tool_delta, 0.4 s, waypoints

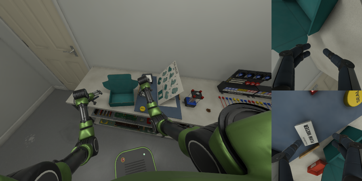R 78 761 567, -13 99 0, -67 -9 -74, 83, tips 0 -51 145, 12 50 146, -12 49 147. L -354 713 502, 35 63 69, -63 71 -33, 33, tips 0 26 146, 12 -25 147, -12 -25 146. Base. Head -12 52. Camera 843, 0 79 61, 100 0 0

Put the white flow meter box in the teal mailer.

R500476506510514481501t500500500i500500500m500500500 L500500500500500500501t500500500i500500500m500500500 B500500500 E501500
